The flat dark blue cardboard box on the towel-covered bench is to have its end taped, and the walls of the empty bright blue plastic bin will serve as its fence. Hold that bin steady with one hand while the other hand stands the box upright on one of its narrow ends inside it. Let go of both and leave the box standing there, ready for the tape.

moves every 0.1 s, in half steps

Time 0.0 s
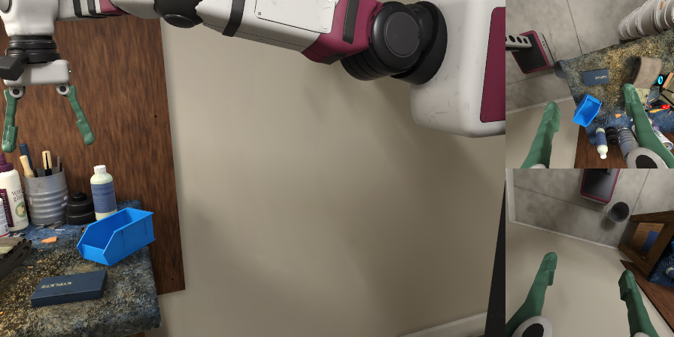C516 R556504528500600500405500469100e600468493 L417536405500600500405500469100e477483389

hold
R500506500 L500506500
R500520500e500520500 L500518500e500518500
R500536500e500536500 L500534500e500534500
R502546499e502554506 L500546500e500542500
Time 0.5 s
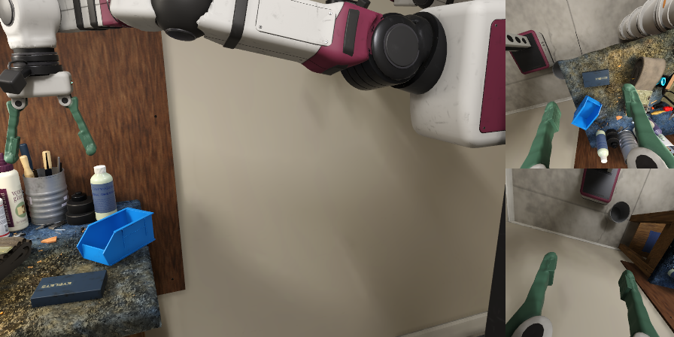C516 R555510528500600500405500469100e600472493 L417542405500600500405500469100e477487388

R500550500e502556506 L500550500e500544500
R500548500e501548502 L501546502e500544500
R502536499e500530494 L501534502e501542502
R503518497e500512492 L502518499e501526502
Re499502498
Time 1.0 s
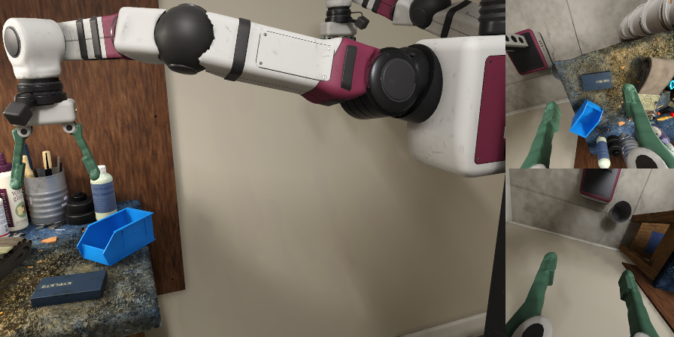C516 R555519528500600500405500469100e600483493 L417551405500600500405500469100e477498389

R502498499
hold
hold
L500504500
L499514502498506501500
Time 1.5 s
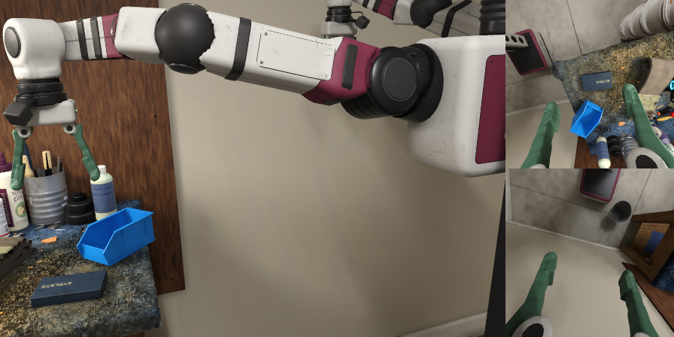C516 R556519529500600500405500469100e601483493 L417552405500600500405500470100e477498389

L498526507494514502500
L497536511492520502500
L496542516491524504500
L496546518487528505500
L496544518486530508500
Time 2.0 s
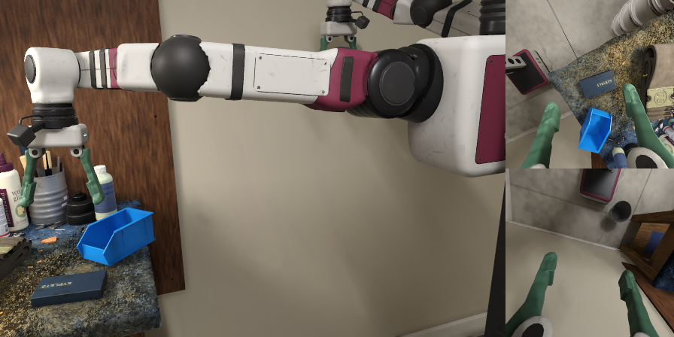C516 R556519529500600500405500469100e600483493 L416563409496599491400495492100e475507388

L495540520486532508500
L496538516486532508500
L497534513486532508500
L499532511484532508500
L499530511484532510500
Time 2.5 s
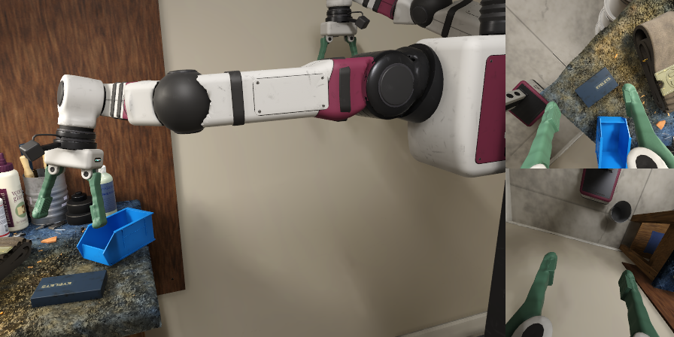C516 R556519529500600500405500469100e600482493 L415572413483596479404488524100e475518388

L498528509486532510500
L500526508486532508500
L501524510487534507500
L501522510488534509500
L502520508488532509500
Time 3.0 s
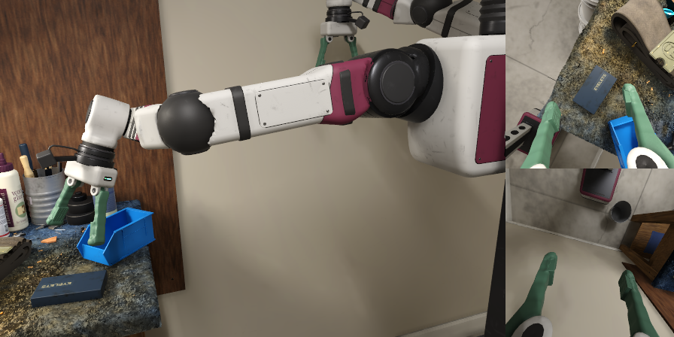C516 R556519529500600500405500469100e600482493 L415579416468591475417486554100e476525385

L502516506486532510500
L503514505486532510500
L503510503488532509500
L503506503488534509500
L502502501487532512500
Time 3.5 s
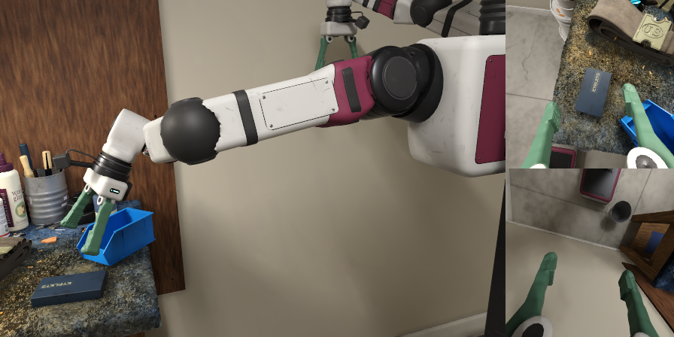C516 R556519529500600500405500469100e600482493 L415582417453585476437487577100e478527380

L504500501487532512500
L509502502486532510500
L511502503486532508500
L512506505487530507500
L512508505489528507500
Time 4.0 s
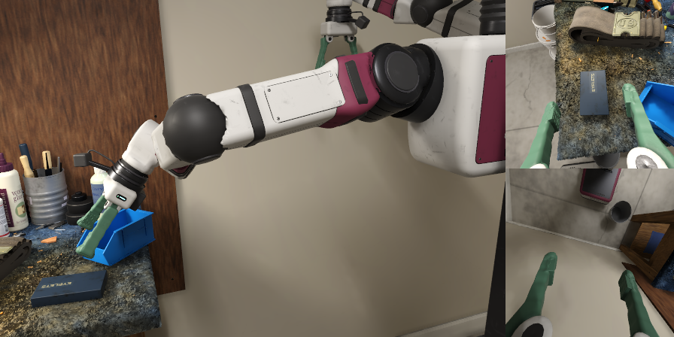C516 R556519529500600500405500469100e600482493 L418583418438576482467495594100e480526375

L512512505491526504500
L509516504492522502500
Re501506504 L505524503494514502500
L502530501496508501500
L501520502498504501500
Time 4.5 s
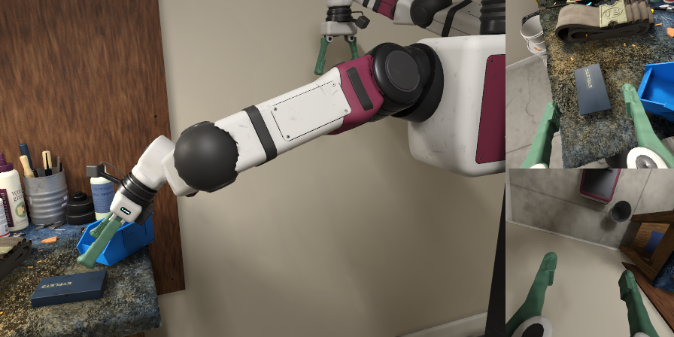C516 R556519529500600500405500469100e601483493 L420588419434574487481500598100e483534372

L501508502500502500500
hold
hold
hold
hold
L491514498
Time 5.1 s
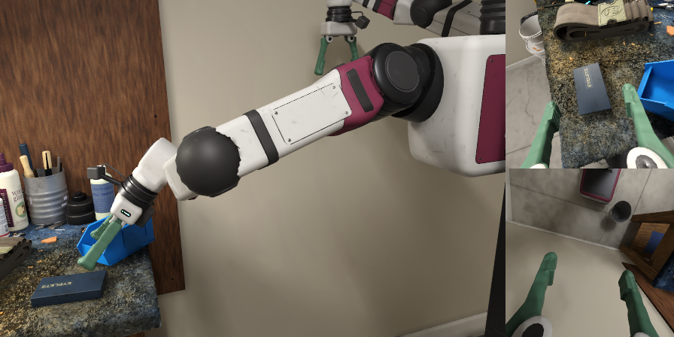C516 R556519529500600500405500469100e600483493 L419589419434574488482500598100e483536372

L484532496
L482540496
L482542496
L487540497
L491536498
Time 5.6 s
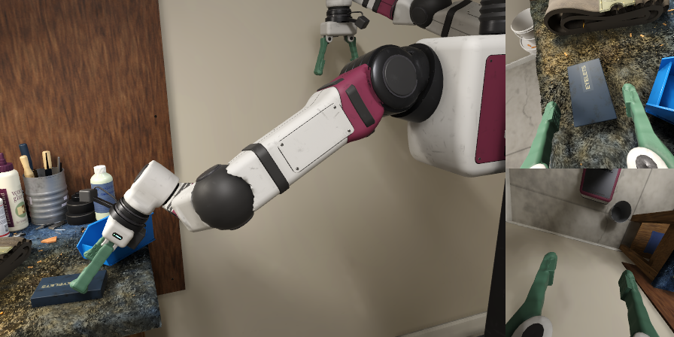C516 R555519529500600500405500469100e600483493 L415600418434575488482500598100e487549376

L493530498
L493526498
L496520499
L498516501
L500510500
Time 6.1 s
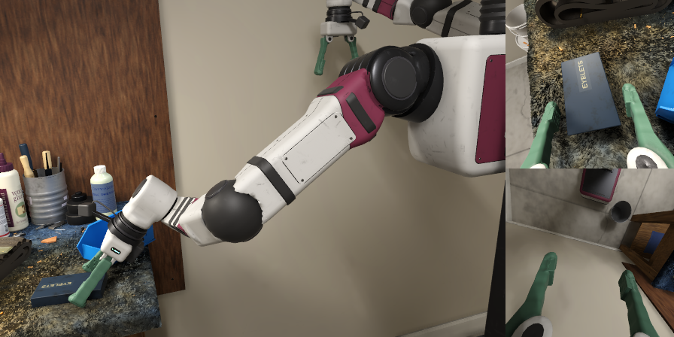C516 R556519529500600500405500469100e600483493 L413606418434574488482500598100e490555379

hold
hold
L500502500500500500464
hold
hold
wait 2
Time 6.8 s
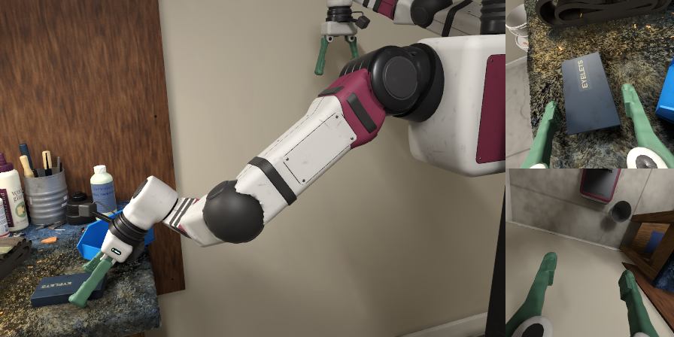C516 R556519528500600500405500469100e600483493 L414606417434574488482500598096e490556379

L499502498
hold
hold
hold
L498506499
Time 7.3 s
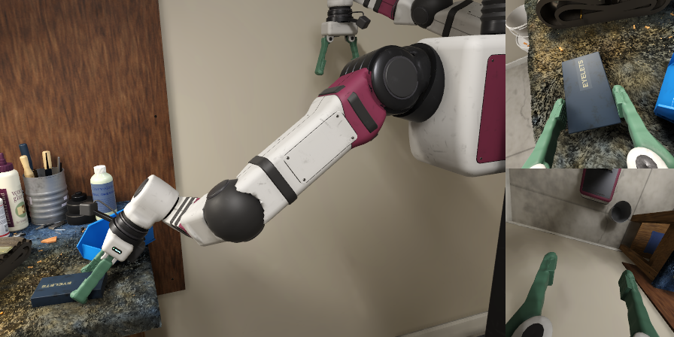C516 R556519529500600500405500469100e600483493 L414606418434574488482500598073e490555378

hold
hold
L498504499
L498492499
L498478499
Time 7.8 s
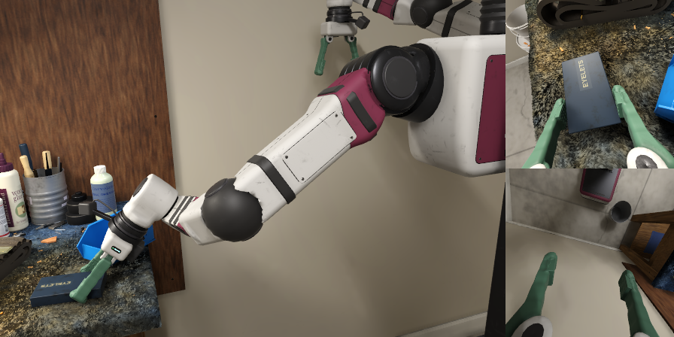C516 R555519529500600500405500469100e600483493 L414605417434574488482500598073e490555378

L500460500
L506448500
L509444502
L506446500
L504456501
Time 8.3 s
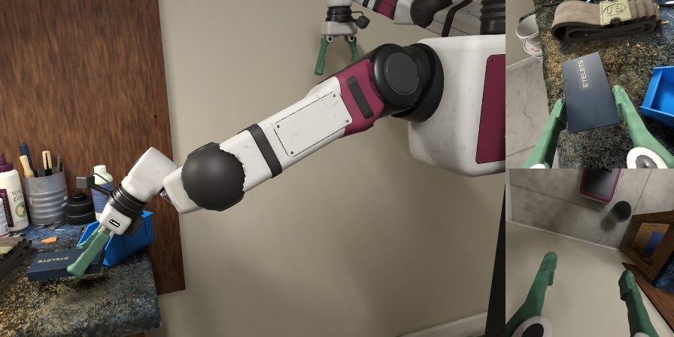C516 R556519528500600500405500469100e600483493 L415592417434574488482500598073e485541373

L505468503
L502482501
L502492499
hold
hold
L500498500
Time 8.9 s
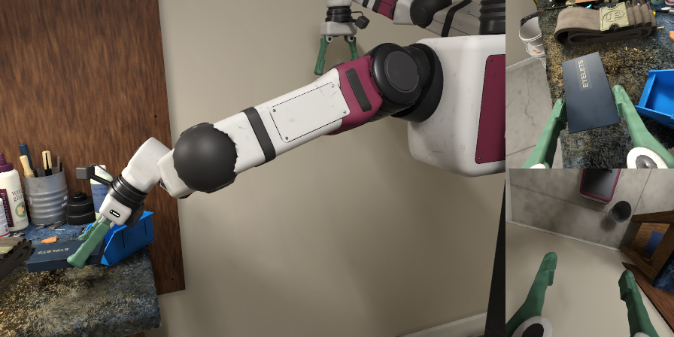C516 R556519529500600500405500469100e600483493 L415589418434574488482500598073e483535373

hold
L500498500
hold
L500496500
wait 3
L512498505501494498500
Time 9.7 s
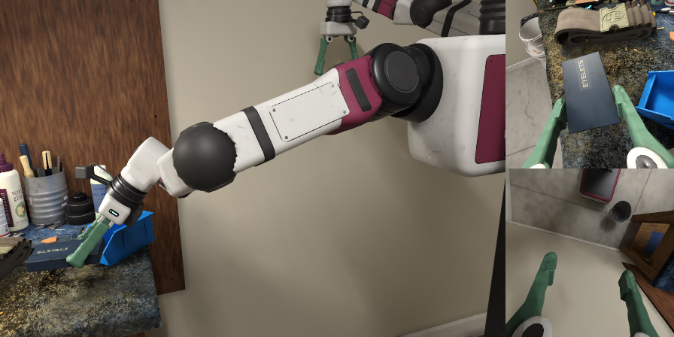C516 R555519529500600500405500469100e600483493 L415588418434574488481500598073e483534373

L521496511502488493500
L531494517503484489500
L541494520507480486500
L548494527508476481500
L555496529509472479500
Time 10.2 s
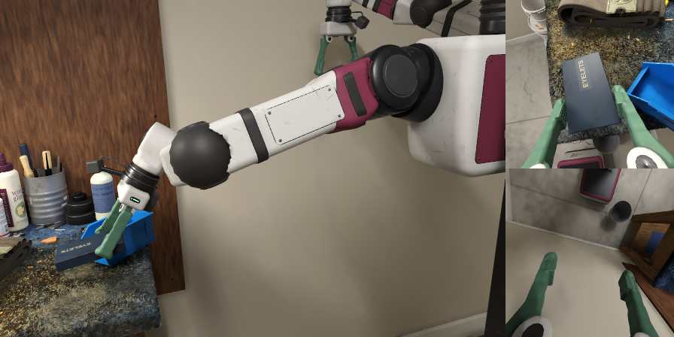C516 R555519529500600500405500469100e600483493 L425587424448583481463498593073e481535377

L560498532511472479500
L561498536510472477500
L562498538510474477500
L560500540512474476500
L559502544512474476500
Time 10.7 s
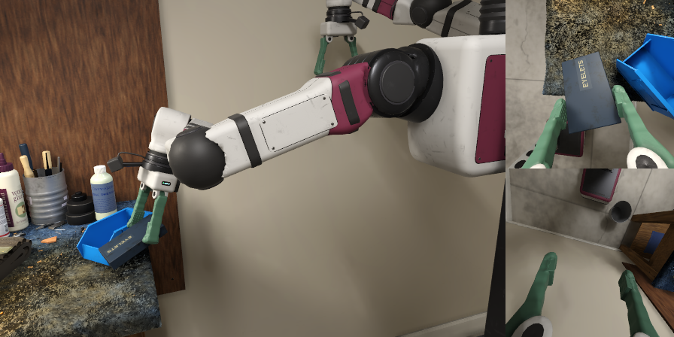C516 R555519529500600500405500469100e600483493 L442587434472594480440499580073e479537385

L560502546512474474500
L558502549514474474500
L557502553514474476500
L558502555514474476500
L556502558514476476500
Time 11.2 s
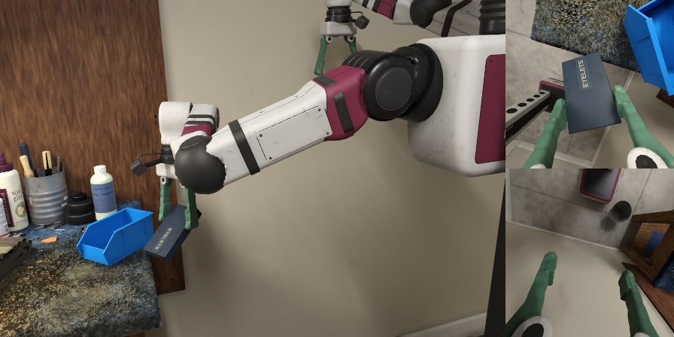C516 R555519529500600500405500469100e600483493 L457588448498599489423506563073e478543395

L555500560512476474500
L555498560512474474500
L556496562510474475500
R500500500501500502484 L556496564510476475500
R498506509500498506500 L559494567509476473500
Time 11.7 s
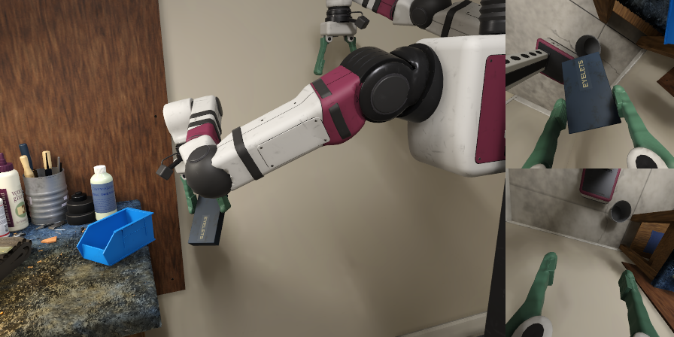C516 R555519529499600500405499469100e601483493 L472588465524597502413521545073e480549406

R495512520501498512468 L561492569507476473500
R494518531501496518500 L562490571505476474500
R493522535502494524460 L564490570503476472500
R495526536503494528461 L568488571501478471500
R497528534503494528465 L571484572499478471500
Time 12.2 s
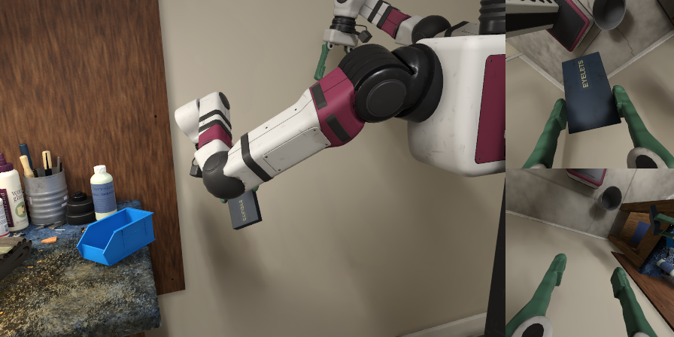C516 R553525537479598501409481464069e606496502 L490585485547587512414543526073e485555421

R501528529505494528500 L573482574497478472500
R506528521506494530500 L575482573494480470500
R514528513506494530500 L577478573490480471500
R520526507506494530500 L579476572487482473500
R528526497508494529500 L582474569485484475500
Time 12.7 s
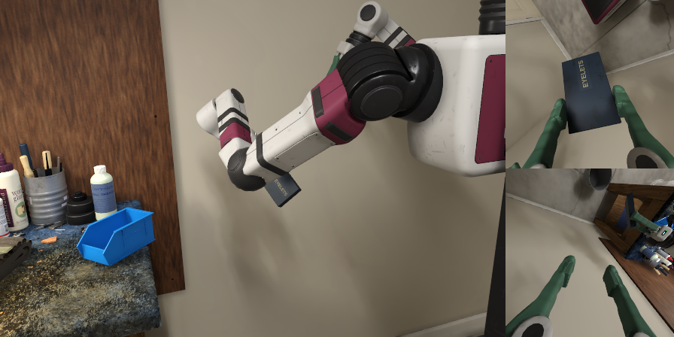C516 R556532542453588505419459458048e617519509 L511580506567573515426567505073e495558439

R538528486507494527500 L583472565483486475500
R545528476507494527500 L582468561481486476500
R551528466509494527500 L584464559480488478500
R558530462511494526500 L585462554478490481500
R562530459511494526500 L586460550476492481500
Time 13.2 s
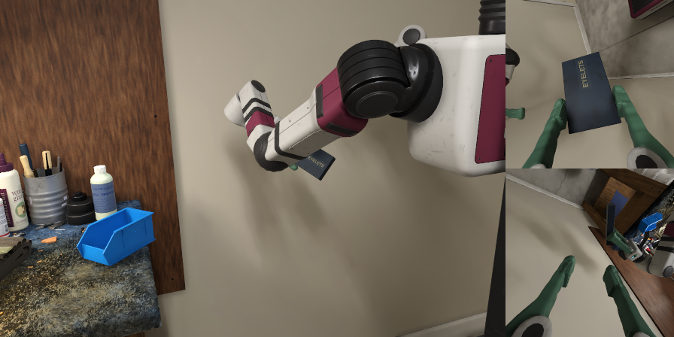C516 R570541534431572510434445449048e636544506 L534571522580560509442580483073e508554458

R557528458510494524500 L584458544475494484500
R550526456509494520500 L581456539474496486500
R536524457507494519500 L570460531477496490500
R521524463506496515500 L558464524479498491500
R500524475504498509500 L545468515482498494500
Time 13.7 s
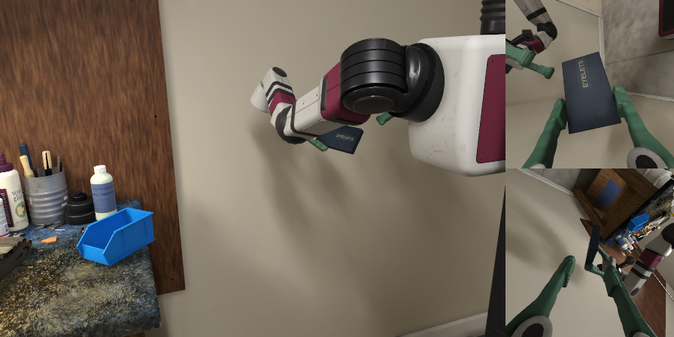C516 R581548523420558513446439442048e656560496 L554560532586552499452579463073e520542471

R484524486502498506500 L534474510486498495500
L518484506493500498500
R496504499
hold
L499500498499500498500
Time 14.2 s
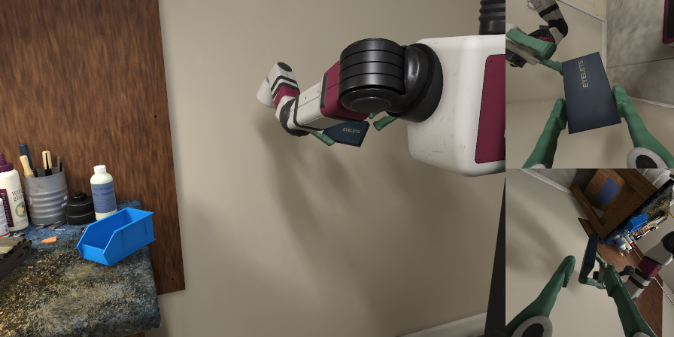C516 R578551522418557512448438442048e655564493 L558558533586550497453578459073e523538474

hold
hold
R484512502500498500500
R469524506
R462526506500498500500
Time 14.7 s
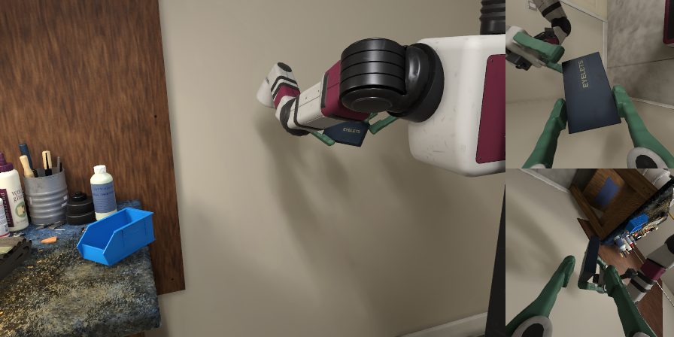C516 R574554523418556511449438441048e651566491 L558558533586550497453578458073e523538474

R464526505
R468524504
R474518505
R480514503 L502498499
R484512502
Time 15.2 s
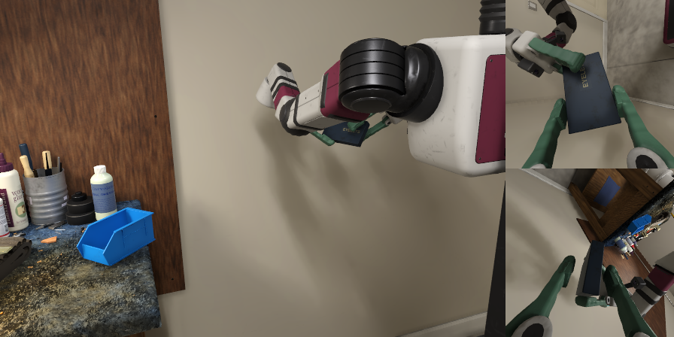C516 R566559524418557511449438441048e642569488 L558558533587550497453578458073e523538474

hold
R498500499
R499498498501500502465
hold
hold
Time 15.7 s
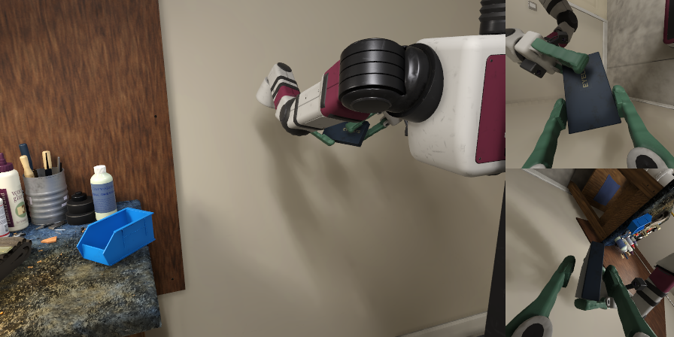C516 R565560524418556511449437441048e641570487 L558558533587550497453578458073e523538474

hold
hold
hold
hold
hold
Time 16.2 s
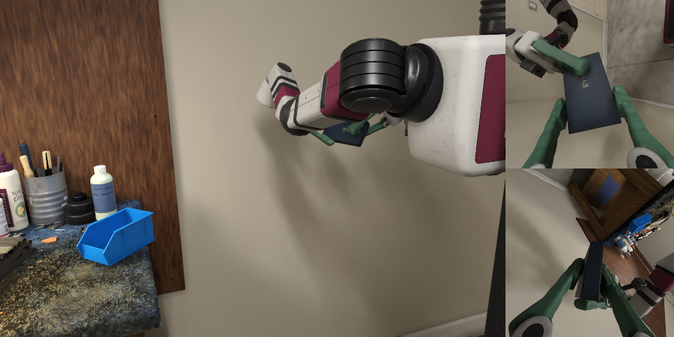C516 R565560524418556511449437441019e641570487 L558558533587550497453578458073e523538474

R502500499
hold
R502500499499500498494
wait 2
R500500500500500500500
hold
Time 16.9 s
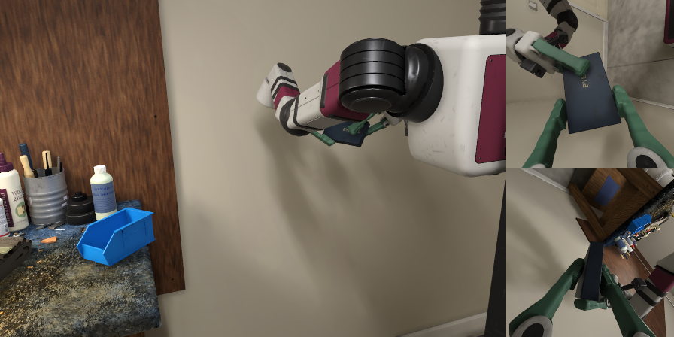C516 R565560524418556511450437441018e641570488 L558558533587550497454578458073e523538474

hold
hold
L499498498500500500524
hold
hold
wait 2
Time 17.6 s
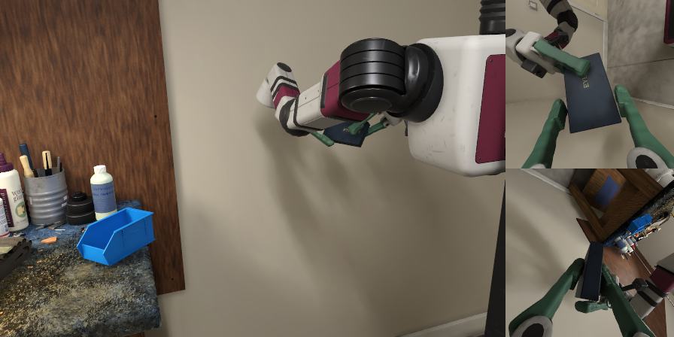C516 R566560524418556511449437441018e641570488 L558558533587550497454578458082e523538474

hold
hold
hold
L492496500
L473486501
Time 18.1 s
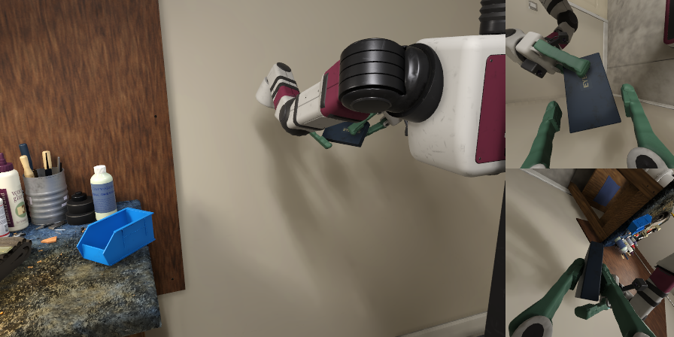C516 R566560524418556511449437441018e641570488 L557557533587550497454578458097e523538474

L453480502500496500500
L437478504498492501500
L425484505496484499500
L417496505493474498500
R498498501496502501500 L414506504493466496500
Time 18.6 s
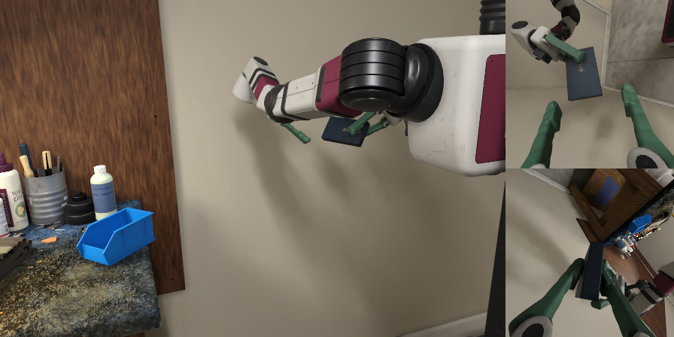C516 R566560524418556511449437441018e641570488 L542553534587549504458577452097e513531472

R492498502492506500500 L417512497490466494500
R485498504486510502500 L419514490488466495500
R481496507482512503500 L420516486489466497500
R478496510478516502500 L420516480489466497484
R474496511474518503500 L421516473485466498500
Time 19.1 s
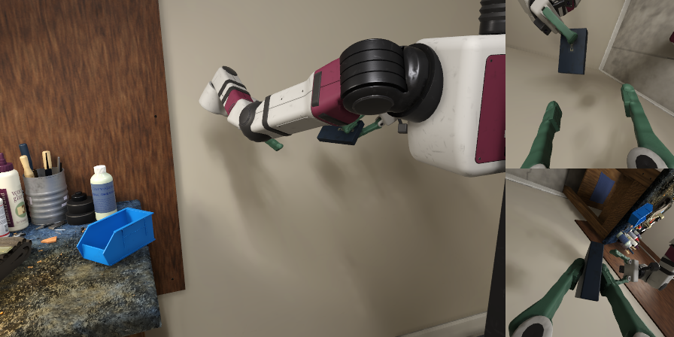C516 R562560526418557510446430453018e637568489 L518557532584548527480573434097e500539460

R472494511472520503500 L421516467483468498468
R472496511472520503500 L421514461481470499500
R472494511472520503500 L420512457481470499460
R472494511472520503500 L419512453479472499465
R472494511472522503500 L419510451477472500460
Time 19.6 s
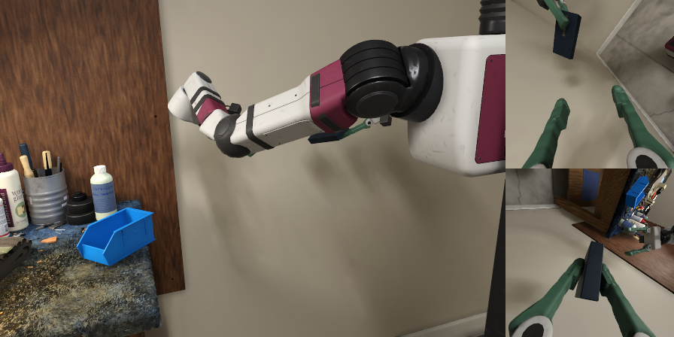C516 R553559530419558510441420489018e630565491 L494561520572554543505558419066e488542445

R471496510470522504500 L419506451476472502467
R471494510469520502500 L420504449476474502473
R471494510471520501500 L419504445476474502500
R471496510472522503500 L421504442476474502500
R471496510472522503500 L424502439476474502500
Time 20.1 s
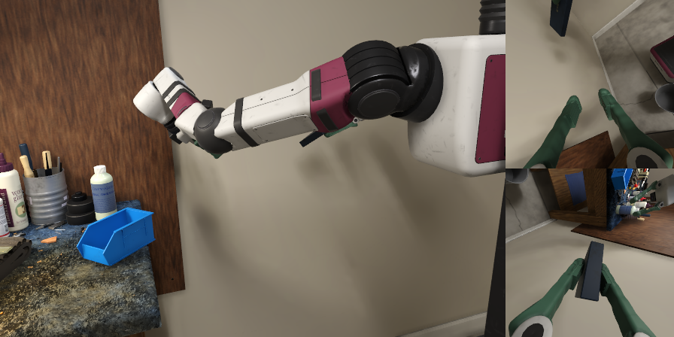C516 R545558533420559509444421524018e623560493 L471563506560565547527539412030e480537434

R471494510471520501500 L425502437476472502500
R471494508471520501500 L427504436476472502500
R473494507472522503500 L431506435478472504500
R473496507472522503500 L435506434478472504500
R473496507471522501500 L439506431478472504500
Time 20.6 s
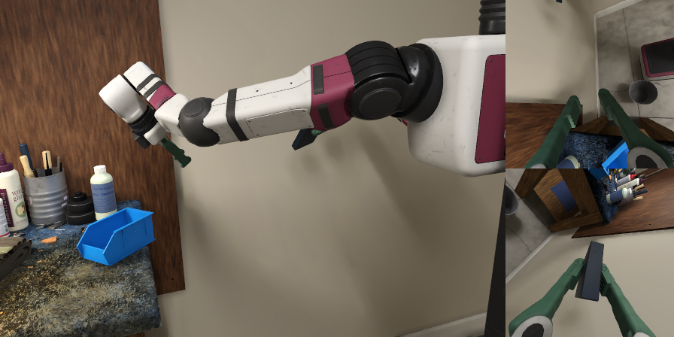C516 R537557535421561508453431556018e618554495 L452564488545577546550520416030e476531425

R473494507471522501500 L439506431478470504500
R473494507472522503500 L440506431478470504500
R472494505472522503500 L444506430479470506500
R472494505471522501500 L446508427481470505500
R472494505473522501500 L446508427481470505500
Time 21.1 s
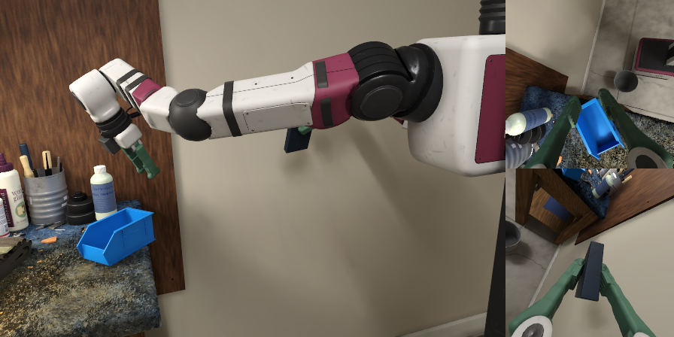C516 R529556537422562507469451581018e612548497 L435566468530586540572507431030e473527416

R474496503473522501500 L450510428481470505500
R474496503472522503500 L456516433481472505500
R476494502472522503500 L461524440483474505500
R476494502471522501500 L469532452486478504500
R476494502473522501500 L481540466489484505500
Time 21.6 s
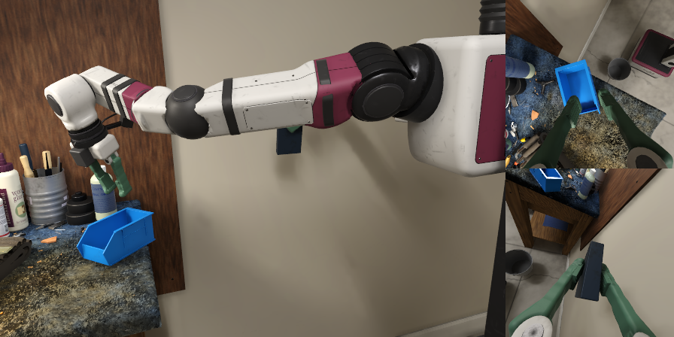C516 R521555538422563506488475596018e607540498 L424572451518593532587500451030e473525412

R478494502475522500500 L492544486493492504500
R480494501478520502500 L499534496
R484496500480518501500
R487496499484514500500 L502502499500500500500
R489496499486512502500
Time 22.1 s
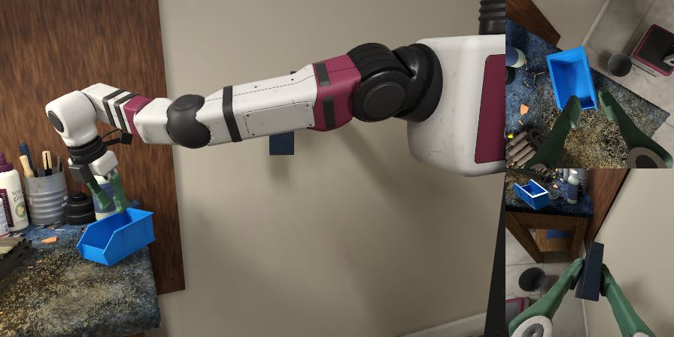C516 R515554538424564507505496600018e603534498 L423579449515594530589500455030e473529411

R494496500490508501500
hold
hold
hold
hold
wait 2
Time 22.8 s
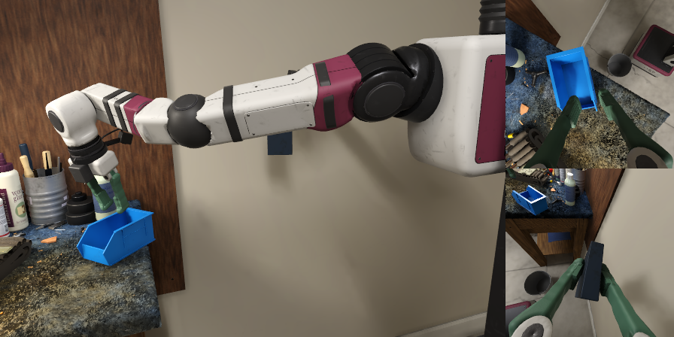C516 R515554538424564507509500600018e602532498 L423579449515594530589500454030e473529411

L502498499
hold
L502500499
hold
hold
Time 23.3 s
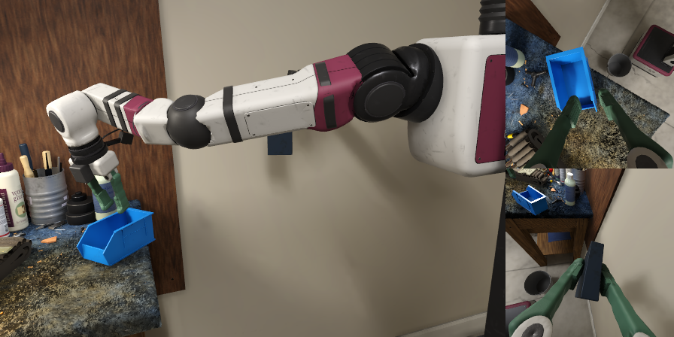C516 R515554538424564507509500600018e602532498 L423579449515594530589500454030e473529411

L502516501
L503532505498500501500
L504540507
L504542509
L506540509
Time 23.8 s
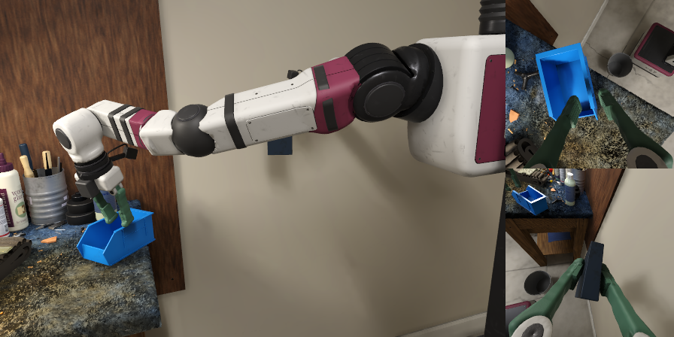C516 R514554538424564507509500600018e602532498 L424588451515594529589500454030e474533414

L506534507
L505530505
L503524505
L503520505
L501514504
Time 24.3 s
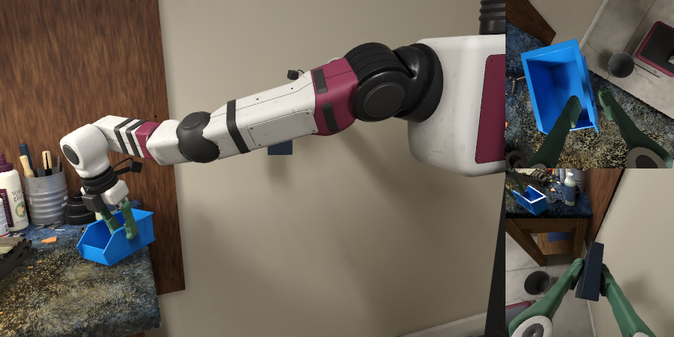C516 R515554538424564507509500600018e602532498 L425595452515594529589500454030e476537417

L501508502
hold
hold
L501498498500500500470
hold
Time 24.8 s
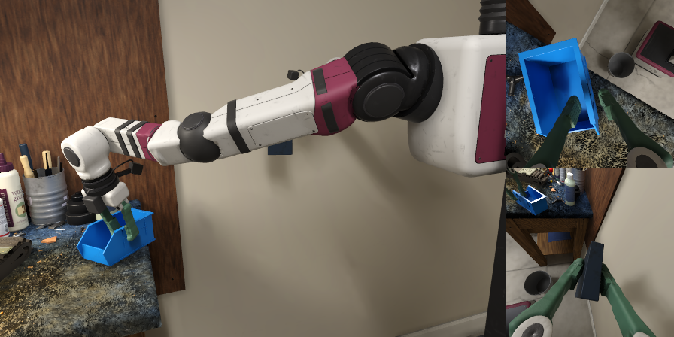C516 R515554538424564507509500600018e602532498 L425596452515594529589500454030e476537418

L500498500
hold
hold
hold
hold
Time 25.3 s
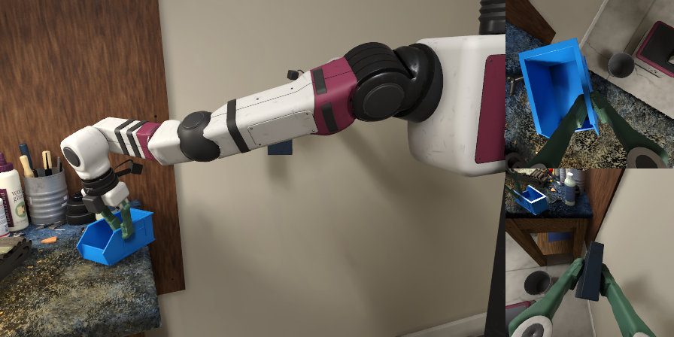C516 R514554538424564507509500600018e602532498 L425596453515594529589500454003e476537418

hold
hold
hold
hold
hold
